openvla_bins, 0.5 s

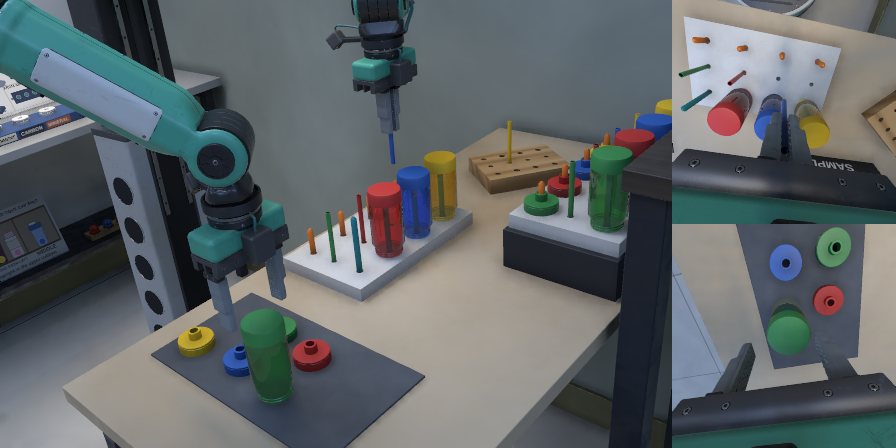R -102 99 872, 12 88 46, 68 -41 61, 70. L 92 -169 1203, 12 88 46, 68 -41 60, 7. Base. Camera 626, -11 -88 -46

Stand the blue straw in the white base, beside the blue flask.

128 128 128 128 128 128 162 128 192 155 128 128 128 0 128 128 128
